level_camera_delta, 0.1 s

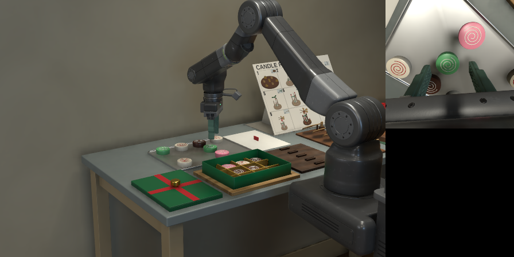R 70 610 1970, 0 100 -1, -24 0 -97, 62. Base. Camera 685, 0 29 96, 100 1 0

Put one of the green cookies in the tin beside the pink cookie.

R495513508501497500500 B500500500
